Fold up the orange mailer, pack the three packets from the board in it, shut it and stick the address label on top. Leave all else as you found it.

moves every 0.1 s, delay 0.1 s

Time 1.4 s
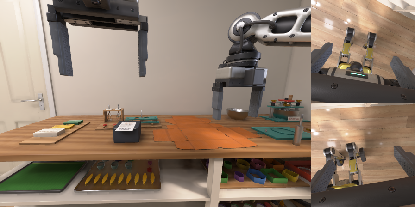C508 R556522324500600500598500520110e597490269 L480496299500600500598500520110e444476247 E488509

hold
R500499500 L500499500
R500495500e500495500 L500495500e500495500
R500491500e500490500 L500491500e500490500
R500487500e500486500 L500487500e499485500
R500483500e500482500 L500483500e499482500
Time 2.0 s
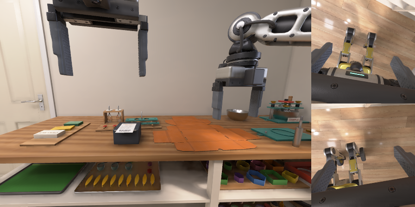C508 R556522324500600500598500520110e597490269 L480496299500600500598500520110e444476247 E488509

R500478500e500479500 L500478500e501480501
R500475500e499478500 L500475500e505479500
R500475500e498478500 L500475500e509478496
R500478500e499479500 L500478500e505478497
R500480500e500480500 L500480500e500479500
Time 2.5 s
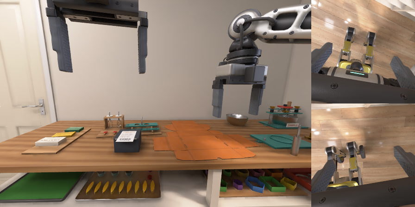C508 R556520324500600500598500520110e596490269 L480494299500600500598500521110e446477247 E488509

R500480500e500480500 L500480500e500479500
R500479500e500480500 L500479500e502479498
R500480500e500480500 L500480500e499480500
R500480500e500480500 L500480500e501480499
R500481500e500480500 L500480500e500480500
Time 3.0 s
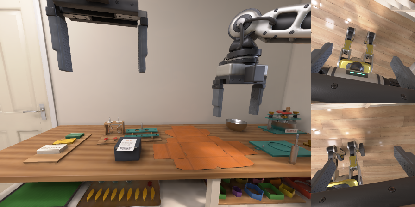C508 R556520324500600500598500520110e596490269 L480494299500600500598500520110e446477247 E488509

R500479500e500479500 L501479500e502479499
R500480500e500479500 L500480500e499480501
R500479500e500479500 L500479500e501479499
R500480500e501480500 L499480500e497480501
R500480500e500480500 L500480500e499480500
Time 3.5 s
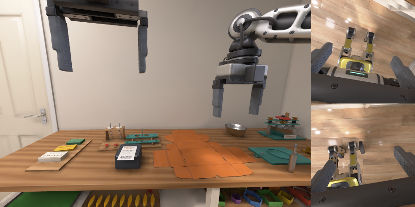C508 R556520324500600500598500520110e596490269 L480494299500600500598500520110e447477246 E488509

R500481500e500480500 L500481501e498481501
R500480500e500480500 L501480500e499480501
R500480500e500480500 L500480500e499480500
R500480500e500480500 L500480500e499480500
R500480500e500480500 L500480500e500479499
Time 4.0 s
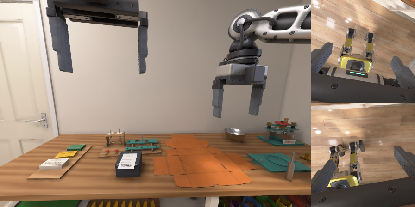C508 R556520324500600500598500520110e596490269 L480494299500600500598500520110e446477247 E488509

R500480500e500479500 L500480500e499479500
R500480500e500479500 L500479500e499479500
R500478500e500479500 L500478500e502479499
R500479500e500479500 L500479500e500479500
R500482500e501480500 L500482500e493481504
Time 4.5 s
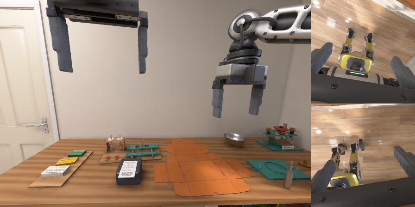C508 R556520324500600500598500520110e596490269 L480494299500600500598500520110e446477247 E488509

R500487500e503483500 L500487500e491482502
R500492500e502489500 L499492500e496487499
R500496500 L500496500e499495499
hold
hold
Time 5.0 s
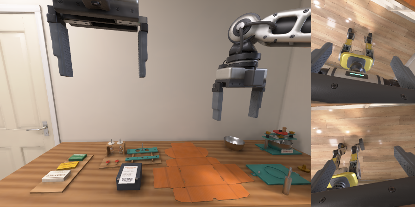C508 R556522324500600500598500520110e597490269 L480496299500600500598500520110e444476247 E488509

hold
hold
E502506
E510527
E521558
E532588
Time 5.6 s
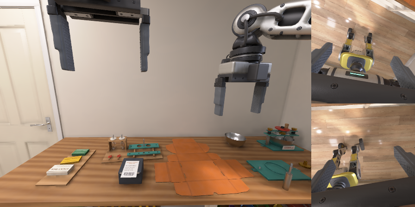C512 R558520323500600500598500518110e598488267 L482494300500600500598500518110e444474249 E489513

E538604
E536599
E527574
hold
hold
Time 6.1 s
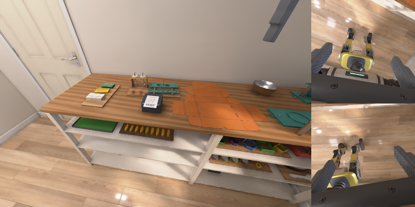C539 R574510314500600500600500501110e603478252 L495484304500600500600500501110e449464260 E499540

hold
hold
hold
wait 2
L506497509497491483497
L511493518494482466494e458508517
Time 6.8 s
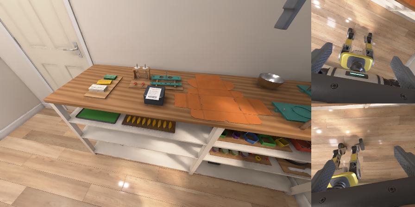C541 R575509313500600500600500499110e603477251 L496483305503600500600497501110e449463262 E500542

L510486522490477459500e451512517
L509479522486476459496e454513511
L508473521482475460500e458514508
L504469521479475461497e460515505
L497465523476476462500e462517505
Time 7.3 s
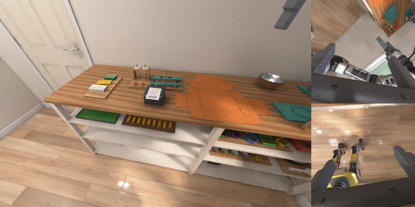C541 R575509313500600500600500499110e603477251 L502472316571570495563440549097e427469269 E500542

L490463526473478463497e466517503
L484462528470479464500
L479464530467481465496
L473467532465483465500
L467472535464484465497
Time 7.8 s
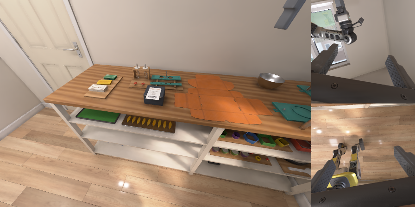C541 R575509313500600500600500499110e603477251 L494453331599510508496463593090e409478270 E500542

L462478537463486466500e477517496
L459484538463488466496e480515496
L457492539462490466500e481517497
L456500539461492465497e482517497
L456509539461493465500
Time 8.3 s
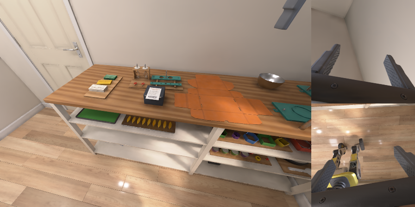C541 R575509313500600500600500499110e603477251 L472444352584466541476544586080e397488269 E500542

L457518537461493466497
L460527535461494467500
L464533532463495468496
L473535525468495472500
L480534518473496477500e491536512
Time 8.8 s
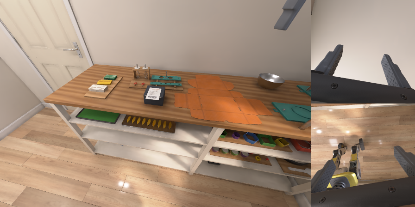C541 R575509313500600500600500499110e604477251 L451457371554466577516594531073e389499269 E500542

L481534515476496479497e494526507
L484542513472495477500
L485554512466493473497
L489564508463492471500
L494569502462491471496
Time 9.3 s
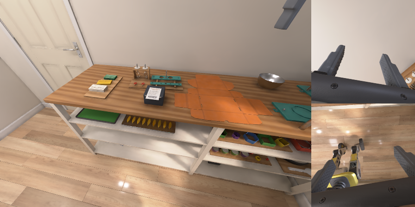C541 R575509313500600500600500499110e603477251 L442482378535494593557580483067e385513273 E500542

L499571493462490473500e498505499
L504572485462489476497e499502499
L508571477462488479500e500502501
L511571470462487482497e501501502
L514568461462487485500
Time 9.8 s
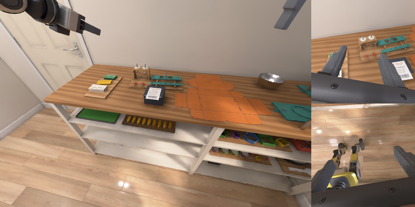C541 R575509313500600500600500499110e603477251 L443521371525547585589523461057e384517273 E500542

L515563454462486488496
L514557447462486493500
L513552441463486497497
L512545436464486502500e507496509
L509538435466487505500e508494509
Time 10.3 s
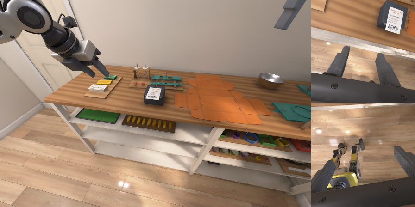C541 R575509313500600500600500499110e603477251 L451553343517590541598488485050e386518275 E500542

L505523455478492505500
L501508482491497502500
hold
hold
hold
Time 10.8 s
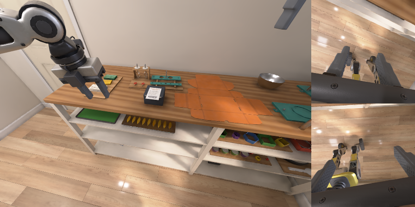C541 R575509313500600500600500499110e604477251 L452561327509598517600491498050e388517278 E500542

hold
L501500501
hold
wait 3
R500500500500501501500
R500500499501503503500
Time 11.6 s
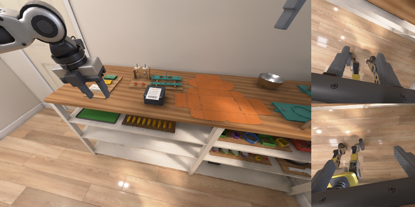C541 R575509313500600500600500499110e603477251 L452561327509598517600491498050e388516278 E500542

R500500499502505505500
R500500499503508507500e506502491
R499499499503510510500
R498498498503512513500e510505486
R497497499503514516500
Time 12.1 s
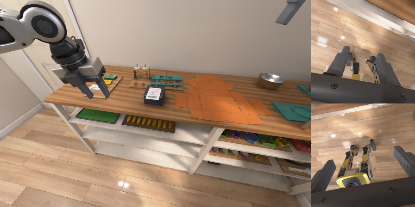C541 R575509312487599505598514486110e607479247 L452561327509598517600491498050e388516278 E500542

R496495499504517519500e513510481
R496494499503519522500e514512479
R494491499501520526500e515514479
R493488501500521529500e516518480
R493484502498522532500e517522481
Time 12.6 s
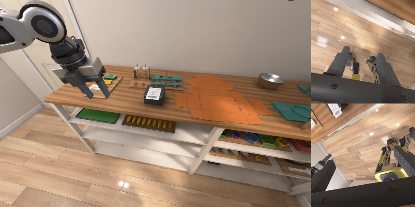C541 R572505312452585521573552456110e614484237 L452561327509598517600491498050e388517278 E500542

R494480502495521536500e518525482
R495476502493520540500e517527483
R496472503490519543500e517531486
R498469504486517546500e516535490
R501467505481513549500e514535495
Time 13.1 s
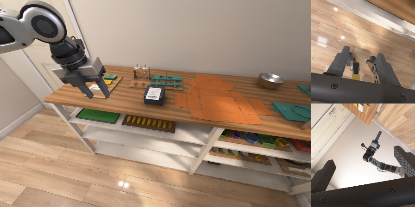C541 R570492314416538539501572431110e623499227 L452561327509598517600491498050e388517278 E500542

R504466507478508551500
R506466509474503552500 L500500501
R508469511471498553500e509537511
R508473515467493553500e507537517
R506479519464488552500e505535522
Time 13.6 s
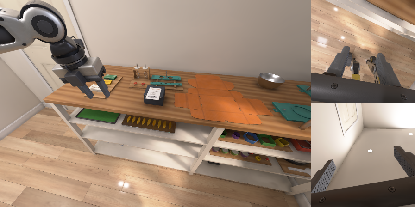C541 R573474318415471545453503412110e630518228 L452561328509598517600491498050e388517278 E500542

R501486525460483551500e501531527
R493494531457478549500e498526532 Le501499500
R483503537454475546500e497520535
R472513542448473545500e493514539
R464525543445474539500 L500500500
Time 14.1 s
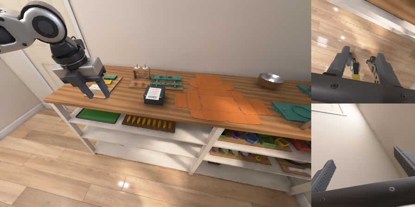C541 R568471334440443556524420444110e630534243 L452561328509598517600491498050e388517278 E500542

R461536540446479532500
R462546535447484526500e491499528
R466555530447490521500e491495524
R471559523448495516500e493492519
R476563515451499513500e493490517
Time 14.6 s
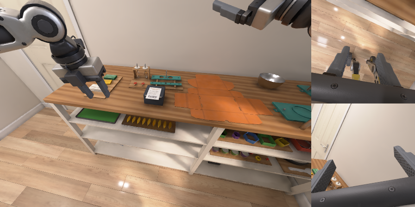C541 R548494354442482579571441539110e625535261 L452561328509598517600491498050e388516278 E500542

R482564508453503509500e494491515
R488563500455506506500e493492514
R493561493458508504500e494491511 Le499497499
R497558487461510502500e493490510
R502552483463511499500e494492510
